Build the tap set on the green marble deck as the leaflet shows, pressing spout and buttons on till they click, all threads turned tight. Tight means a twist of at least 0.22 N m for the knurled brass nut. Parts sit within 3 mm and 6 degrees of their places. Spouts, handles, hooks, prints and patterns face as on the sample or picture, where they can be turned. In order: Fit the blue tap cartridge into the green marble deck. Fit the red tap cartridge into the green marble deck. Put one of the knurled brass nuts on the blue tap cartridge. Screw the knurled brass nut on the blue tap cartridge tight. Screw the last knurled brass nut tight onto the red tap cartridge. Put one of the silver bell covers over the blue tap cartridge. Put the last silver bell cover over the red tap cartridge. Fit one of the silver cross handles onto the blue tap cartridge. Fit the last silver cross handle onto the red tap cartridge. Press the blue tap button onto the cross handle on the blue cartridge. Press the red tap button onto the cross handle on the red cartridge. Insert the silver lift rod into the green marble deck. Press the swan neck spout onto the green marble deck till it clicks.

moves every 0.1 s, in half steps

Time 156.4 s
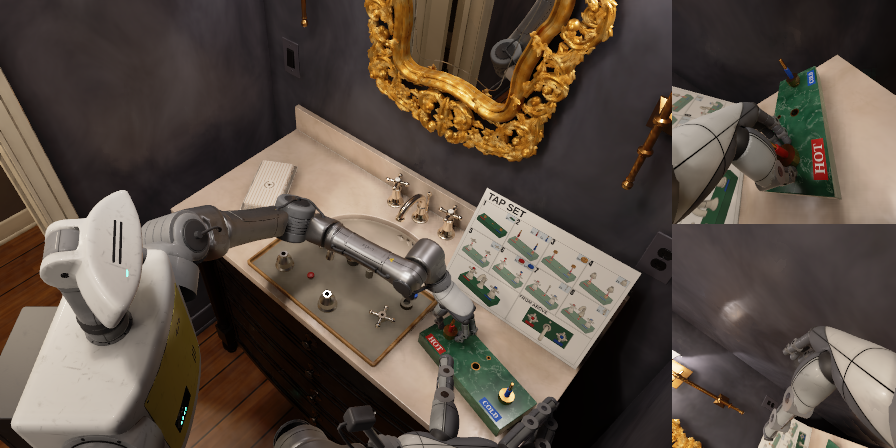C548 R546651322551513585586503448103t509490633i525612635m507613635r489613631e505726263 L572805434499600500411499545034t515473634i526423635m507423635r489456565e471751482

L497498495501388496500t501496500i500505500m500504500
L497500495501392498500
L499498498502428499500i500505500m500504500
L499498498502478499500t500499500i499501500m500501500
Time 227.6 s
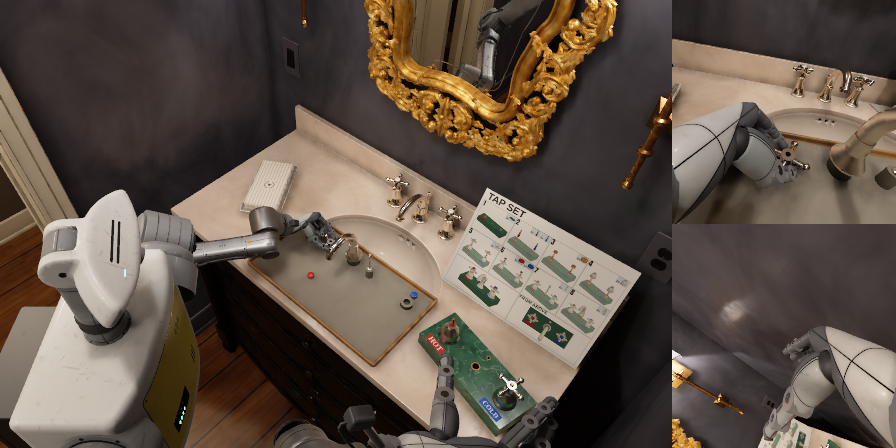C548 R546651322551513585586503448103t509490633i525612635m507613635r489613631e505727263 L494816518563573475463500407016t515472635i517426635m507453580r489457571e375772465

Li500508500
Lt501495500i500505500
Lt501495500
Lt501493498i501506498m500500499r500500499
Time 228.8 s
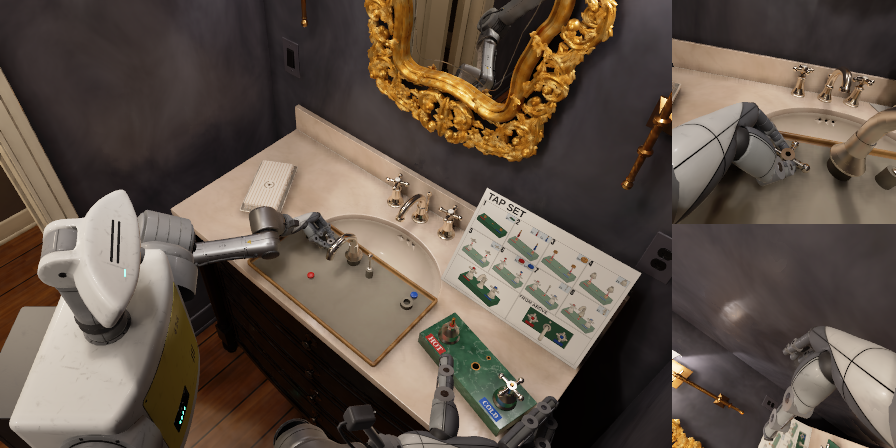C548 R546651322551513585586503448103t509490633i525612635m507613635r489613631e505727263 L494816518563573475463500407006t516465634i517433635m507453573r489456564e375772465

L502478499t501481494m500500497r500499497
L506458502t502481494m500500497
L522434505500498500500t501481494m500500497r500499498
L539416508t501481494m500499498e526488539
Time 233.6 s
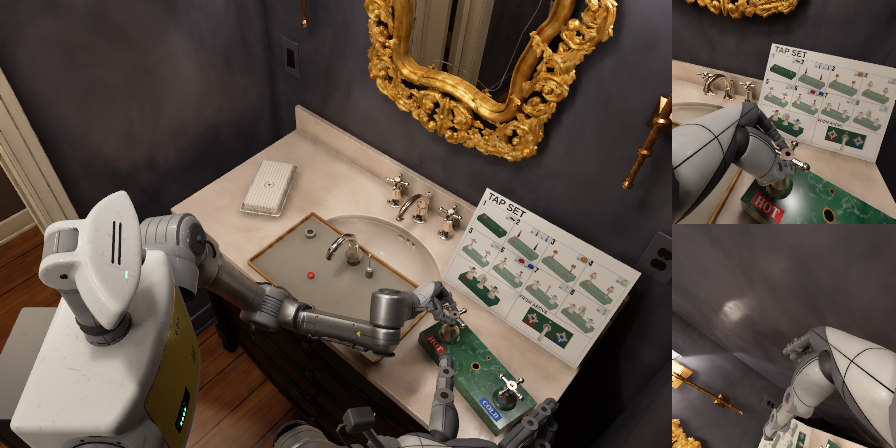C548 R545650321551513585586503448103t509490633i525612635m507613635r489613631e505726263 L571787433566573483475500403007t516465634i516433635m507452568r489453560e454786440

L498502501t499482494
L498502501500502500500t499482494
Lt499482494
L498502499500500500500t499482494
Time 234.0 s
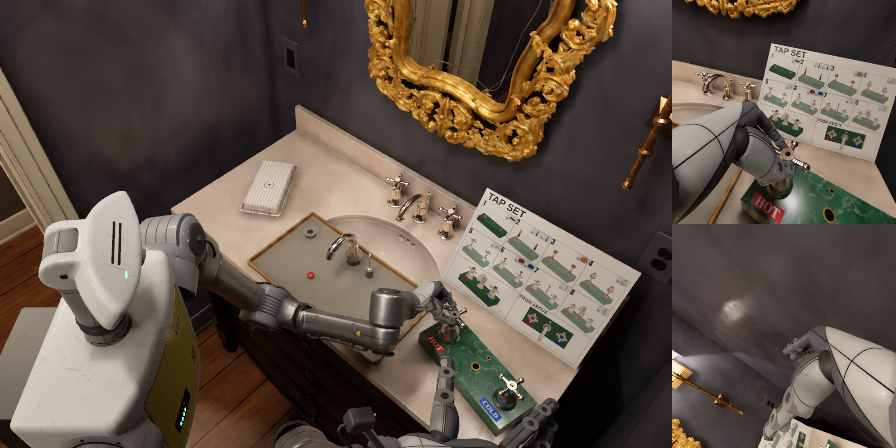C548 R546651321551513585586503448103t509490633i525612635m507613635r489613631e505726263 L571787433566573483475500403007t516465634i517433635m507452568r489453560e454786440

L498506499t501474490i505526489
L498512499t501470488i506529487
L500518500t501470488i504530487
L499520502t502470488
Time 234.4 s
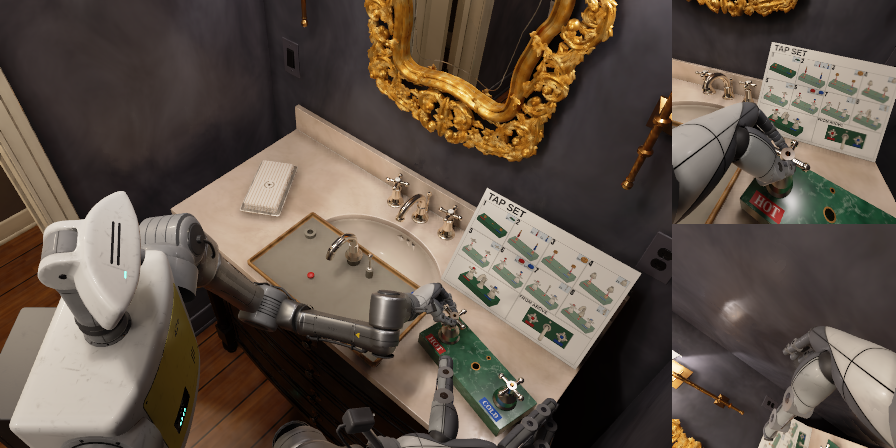C548 R545650321551513585586503448103t509490633i525612635m507613635r489613631e505726263 L571789433567573483475500403006t516465634i517433635m507452568r489453560e453786440

L498524501t501470487
L498526499t501469487
L500528500t502470488
L499528502t501471488e496500505
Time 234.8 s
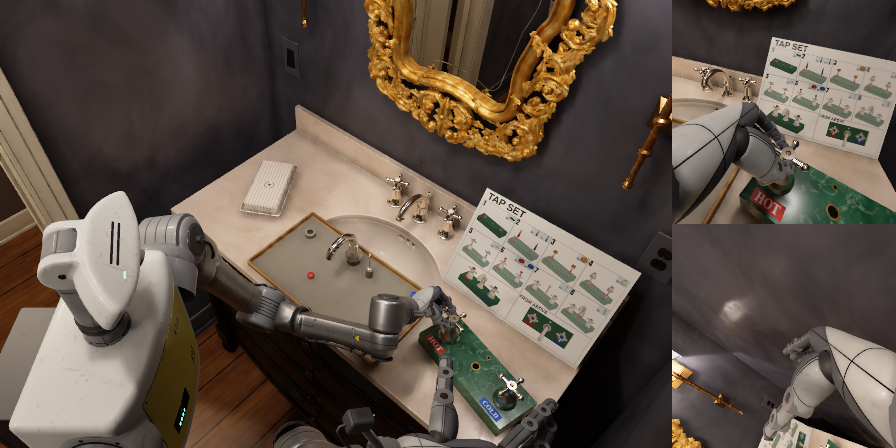C548 R545651321551513585586503448103t509490633i525612635m507613635r489613631e505726263 L571792433567573483475500403006t516464634i518433635m507452568r489453560e452787440

L498524501t502471488
Lt502471488
Lt502471488
Lt502471488
Lt502471488
L498506499499498502500t502471488
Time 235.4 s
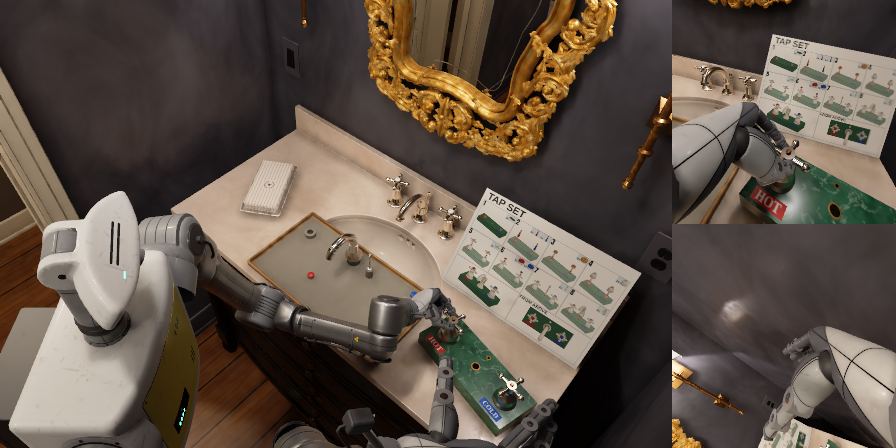C548 R545651321551513585586503448103t509490633i525612635m507613635r489613631e505727263 L571794433567573483475500403006t516464634i518433635m507452568r489453560e451787440

L498498499499494502500t502471488
L498496499500492500500t500485495i501516494
Lt500499500i500501500
Lt500501500i500499500
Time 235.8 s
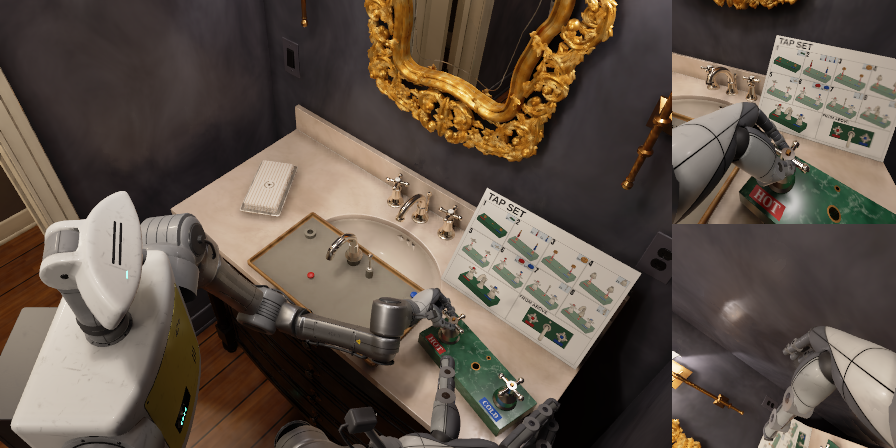C548 R546651321551513585586503448103t509490633i525612635m507613635r489613631e505726263 L571793433567573486479500402007t516465634i517432635m507452568r489453560e452787439

hold
Li501500500
Lt500500499i500499500
Lt499504500i500496500m500500501
Lt499507500i499494500m500501506r500502505
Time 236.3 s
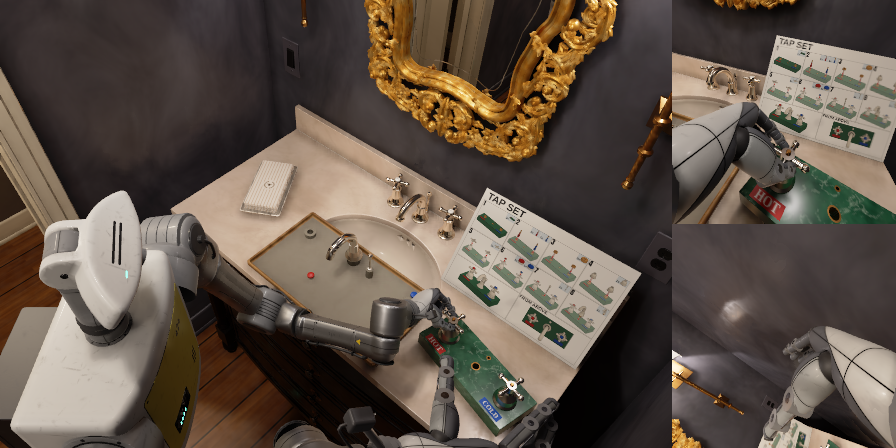C548 R546651321551513585586503448103t509490633i525612635m507613635r489613631e505726263 L571793433567573486479500402011t516468634i518429636m507452568r489453560e452787439

Lr500503507
Lt500503500i499499500m499500506r500502508
Li499501500m499500507r500501506
Lt500499500
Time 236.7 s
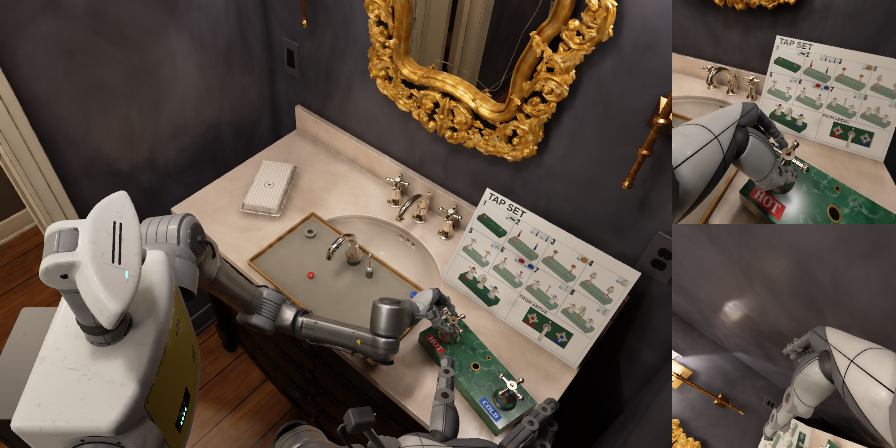C548 R546651321551513585586503448103t509490633i525612635m507613635r489613631e505726263 L571793433567573486479500402018t515473634i517425636m507453575r489456569e452787439

Lm500500502r500500502
Lm500500502r500500501
Lr500500501
L493488502
L488468505499500502500
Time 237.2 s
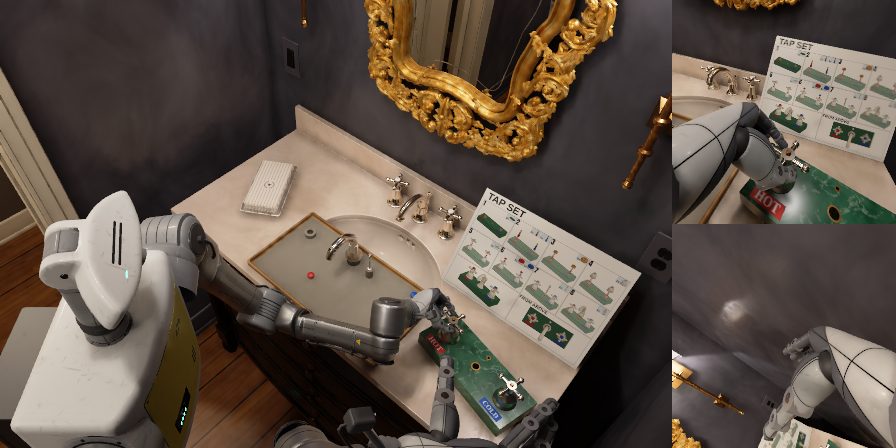C548 R546651321551513585586503448103t509490633i525612635m507613635r489613631e505726263 L571792433567573486479500402017t515472634i517426636m507453580r489456571e452787439

L473462519499492502500
L457472539500478500500
L449492549500470500500e484506497
L452514548499468502500
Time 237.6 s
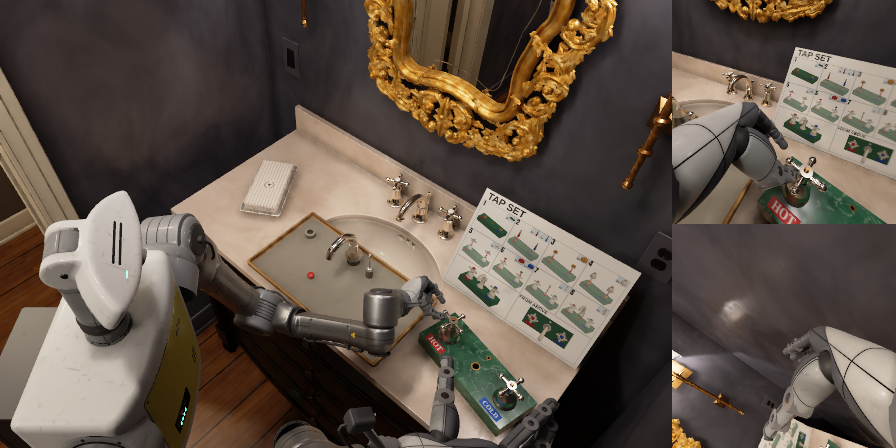C548 R546651321551513585586503448103t509490633i525612635m507613635r489613631e505726263 L563787441568573494491500400017t515472634i517426636m507453580r489456571e449788438

L459528544499466502500
L462536541502464501500
L461540538502462501500e494504492
L458546542499462502500e496500511
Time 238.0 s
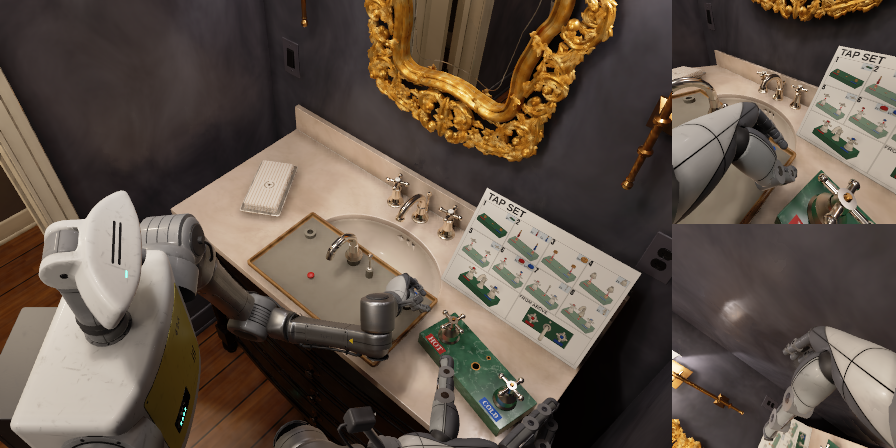C548 R546651321551513585586503448103t509490633i525612635m507613635r489613631e505726263 L556793449567574509514500401017t515472634i517426636m507453580r489456571e446790435

L457550545499462502500e494500506
L456552547499462502500e495502490
L460548542499464502500e497504482
L466540536500470500500
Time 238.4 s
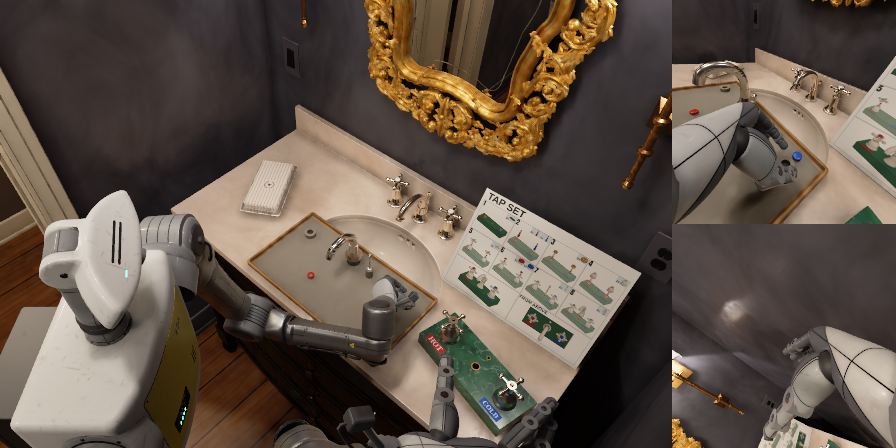C548 R545651322551513585586503448103t509490633i525612635m507613635r489613631e505726263 L545806461560574529544499410017t515472634i517426636m507453580r489456571e443790435

L477526522502480501500
L489510509
L497500503499498502500
hold
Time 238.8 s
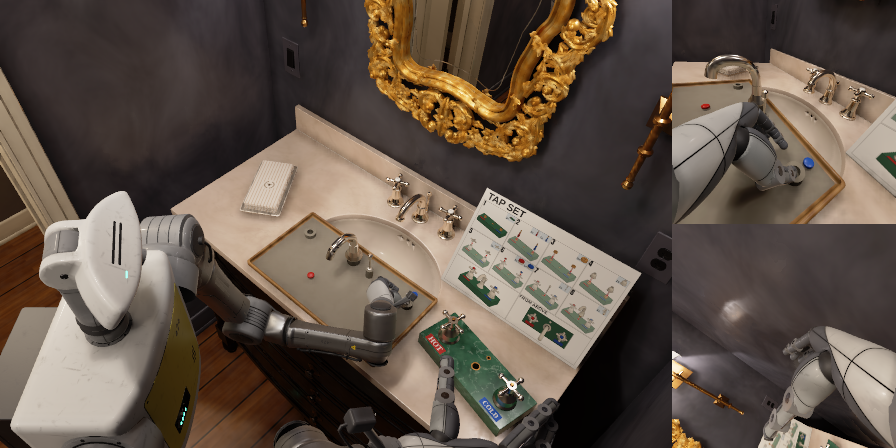C548 R546651321551513585586503448103t509490633i525612635m507613635r489613631e505726263 L543809464557574534552500414017t515472634i517426636m507453580r489456571e443791434

hold
L509504505
L521510513
L532516520501500498500
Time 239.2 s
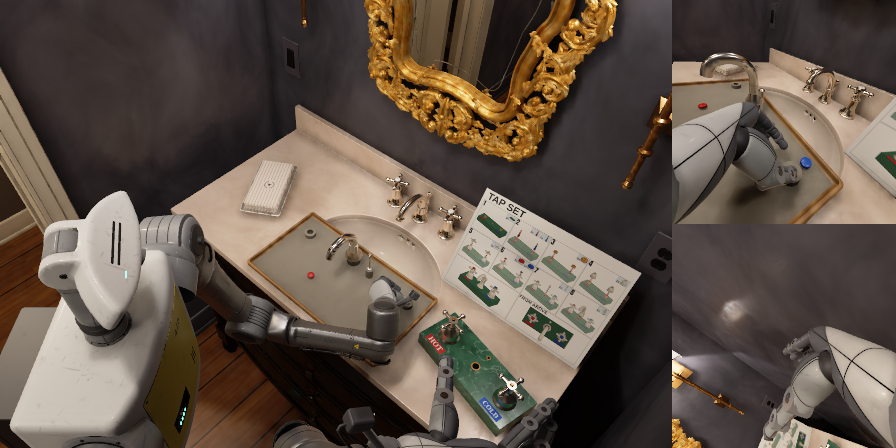C548 R545651321551513585586503448103t509490633i525612635m507613635r489613631e505726263 L545810465557575534552500414017t515472634i517426636m507453580r489456571e445790434

L533518521
L528518517
L519516512
L512516510
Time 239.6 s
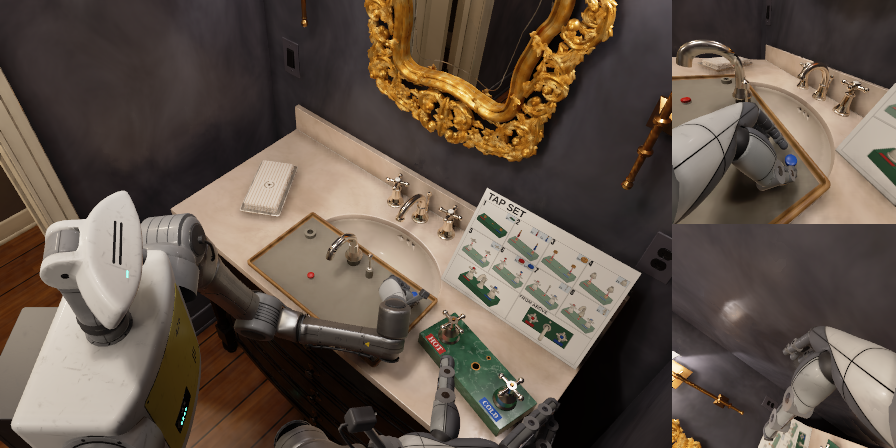C548 R546651321551513585586503448103t509490633i525612635m507613635r489613631e505726263 L551815469557574535552500415017t515472634i517426636m507453580r489456571e450789435

L506514506
L503508503
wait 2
Lt500499500i499503499
Lt501496500i500506499
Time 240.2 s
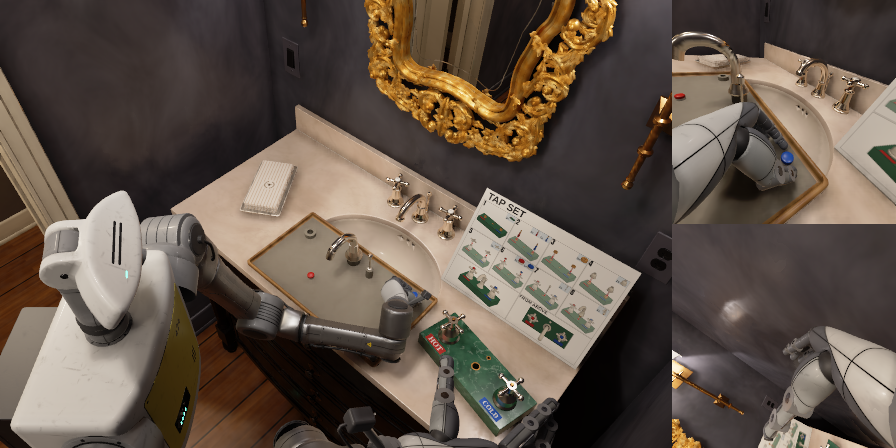C548 R546651321551513585586503448103t509490633i525612635m507613635r489613631e505726263 L553817470557574535552500414017t515472634i517426636m507453580r489456571e451788435

L498500499500498500500i500506500
Lt501496500
Lt501496500i500504500
Li500505500
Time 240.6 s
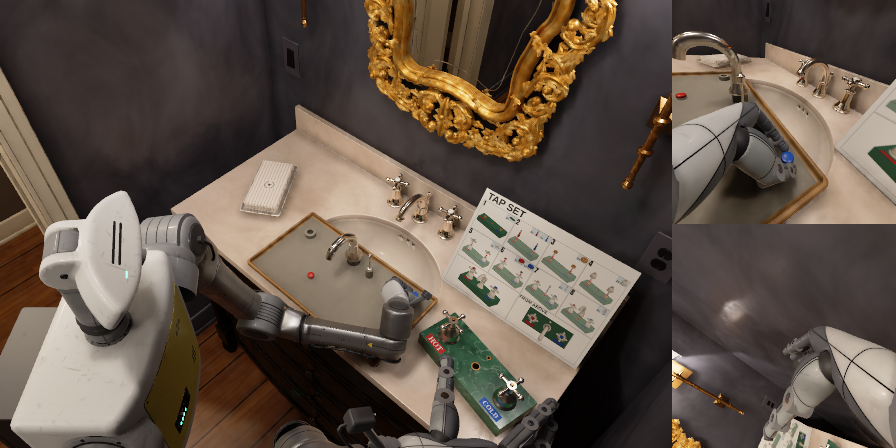C548 R546651321551513585586503448103t509490633i525612635m507613635r489613631e505726263 L553817470557574535552500415009t516468634i517432636m507453580r489456571e452788435

Lt500496500i500504500
Lt500499500i500502500
Lt500495499i501505498m500500499r500500499
Lt500494498i501506497m500500496r500500497
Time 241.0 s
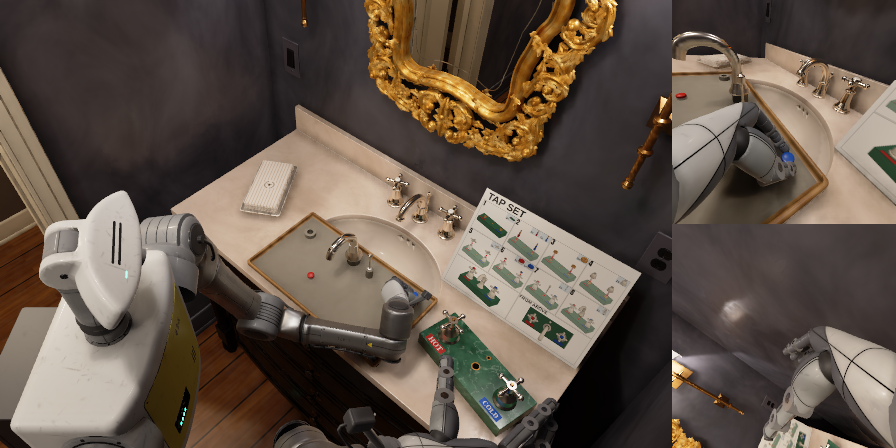C548 R546651321551513585586503448103t509490633i525612635m507613635r489613631e505726263 L553817470557574535552500415007t516467634i517434636m507453580r489456571e452788435

L498498501t500495498i500504498
Lt501493499i501505499r500500497
Lm500500497r500500497
Li501506499m500500497r500500497
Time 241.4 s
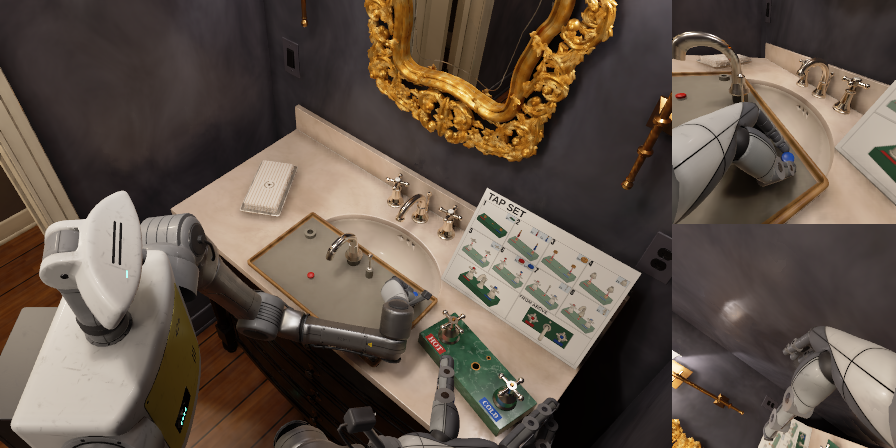C548 R546651321551513585586503448103t509490633i525612635m507613635r489613631e505726263 L553817470557574535552500415006t516466634i517434636m507453576r489456567e451788435

hold
L498496499t500495498m500500498r500499498
L500480500e508496509
L507460498500502500500
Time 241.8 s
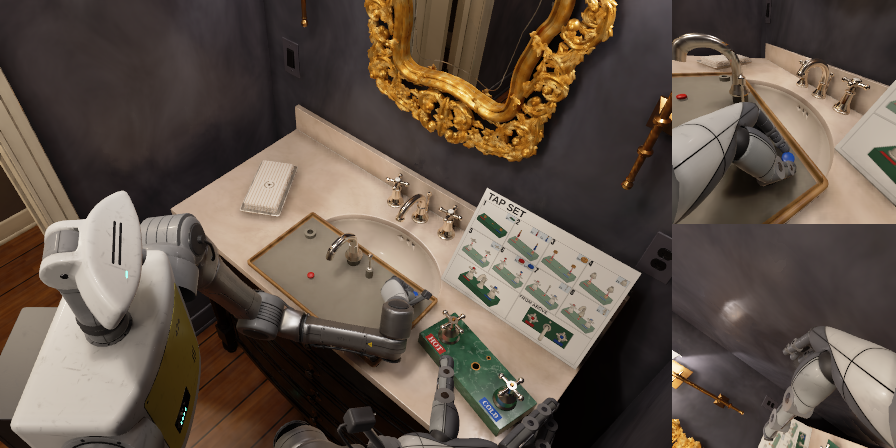C548 R546651321551513585586503448103t509490633i525612635m507613635r489613631e505726263 L553817470557574535553500415006t516466634i517435636m507453573r489456565e452788435

L525440493500510500500
L544426486500516500500
L556418481500520500500
L561418479500522500500e553472512
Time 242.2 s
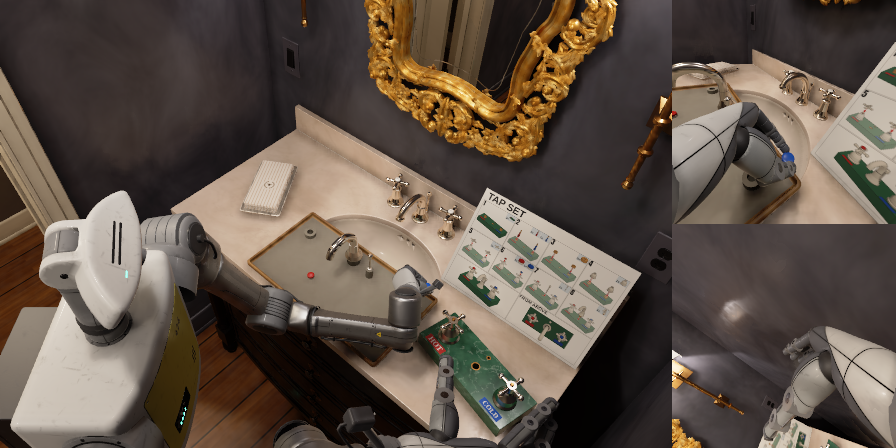C548 R546651321551513585586503448103t509490633i525612635m507613635r489613631e505726263 L562801467560575529543500410007t516466634i517435636m507453573r489455564e459785437

L561420471501522498500e554470508
L559426457501522498500e554472500
L555442437500524500500t501494499
L551456422500526500500
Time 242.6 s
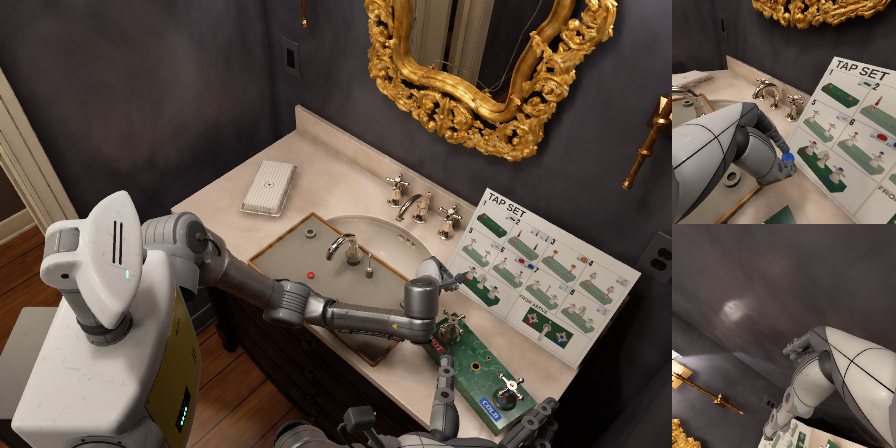C548 R546651322551513585586503448103t509490633i525612635m507613635r489613631e505726263 L575786458564575519528500404007t516466634i517435636m507453573r489455564e469779437

L544472411501526498500
L536484404501526498500e524488470
L530496401498524499500e524486482
L527500399498522499500e526484489
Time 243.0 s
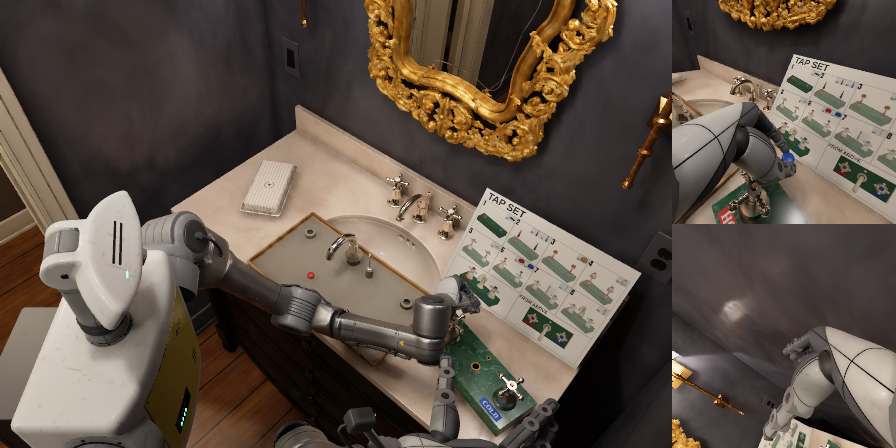C548 R546651321551513585586503448103t509490633i525612635m507613635r489613631e505726263 L584783436567574506509500400007t516466634i517435636m507453573r489455564e475777431

L526504401500522500500t501492498i501507498m500500499r500500499e530482492
L526504401500522500500t501491498i501508498m500499498r500499498e531478488
L526504401498522499500t501490497i501509497m500500497e528480475
L526504401498522499500t501489497i501511497m500500497r500499498e526484462
